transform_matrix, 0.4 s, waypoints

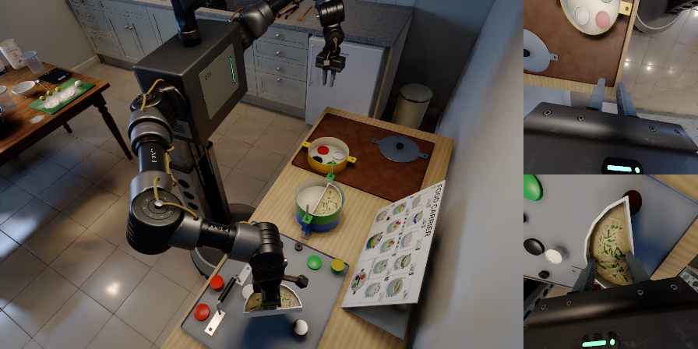R 510 -482 138, 1 0 -100, 48 -88 1, 52. L 404 394 292, 0 1 -100, -99 15 0, 22. Base. Camera 669 -748 1013, -32 58 -75, 91 42 -7
right matrix: 0.877 0.481 0.007 0.510 0.481 -0.877 -0.002 -0.482 0.005 0.006 -1.000 0.138; gripper: 0.052
left matrix: -0.154 -0.988 -0.002 0.404 -0.988 0.154 0.006 0.394 -0.005 0.003 -1.000 0.292; gripper: 0.022
base: 0.000 0.000 0.000

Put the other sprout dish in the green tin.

right matrix: 0.747 0.665 -0.002 0.500 0.665 -0.747 0.004 -0.387 0.001 -0.004 -1.000 0.188; gripper: 0.055
left matrix: -0.155 -0.988 -0.007 0.403 -0.988 0.155 0.002 0.395 -0.001 0.008 -1.000 0.291
base: 0.000 0.000 -0.001
